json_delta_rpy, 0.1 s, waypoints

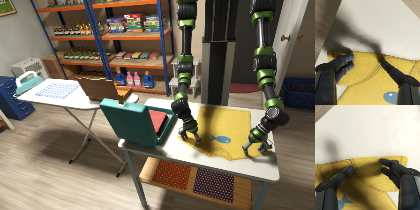R 665 -172 18, 0 0 -100, -58 -82 0, 62, tips 0 -40 146, 12 39 147, -12 39 147. L 711 159 21, 0 1 -100, 36 -93 -1, 62, tips 0 40 146, 12 -39 147, -12 -39 147. Base. Camera 1428 -114 846, -78 -23 -58, -20 97 -12

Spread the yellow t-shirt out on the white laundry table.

{"right": {"position": {"x": -0.6, "y": -0.3, "z": -3.0}, "rotation": {"roll": 0.2, "pitch": -0.1, "yaw": 0.1}, "thumb": {"thumb_x": 0.0, "thumb_y": 0.7, "thumb_z": -0.5}, "index": {"index_x": 0.0, "index_y": 0.7, "index_z": -0.2}, "middle": {"middle_x": 0.0, "middle_y": 0.8, "middle_z": 0.0}}, "left": {"position": {"x": 0.5, "y": -0.1, "z": -5.3}, "rotation": {"roll": -0.1, "pitch": -0.2, "yaw": 0.7}, "thumb": {"thumb_x": 0.0, "thumb_y": -0.1, "thumb_z": 0.3}, "index": {"index_x": 0.0, "index_y": -0.2, "index_z": 0.0}, "middle": {"middle_x": 0.0, "middle_y": 0.1, "middle_z": 0.1}}, "base": {"forward": 0.0, "left": 0.2, "turn_left": 0.0}}
